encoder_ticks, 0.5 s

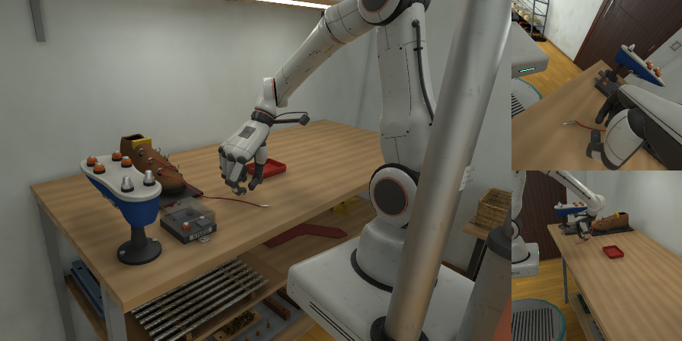R joints 3 12 117 14 82 -152, 462 100 28, 0 0 -100, -26 96 0, 4, tips 24 48 154, 25 85 157, 9 62 106, -14 57 94, -30 56 85. Torso joints 390. Base. Camera -253 597 445, 75 -55 -37, -58 -82 4
2082,2187,3376,2213,2978,324,4,24,48,154,25,85,157,9,62,106,-14,57,94,-30,56,85,390,0,0,2048

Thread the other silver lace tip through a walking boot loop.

2068,2179,3384,2170,2994,280,6,24,47,154,25,86,157,9,62,106,-14,57,94,-30,56,84,390,0,0,2048
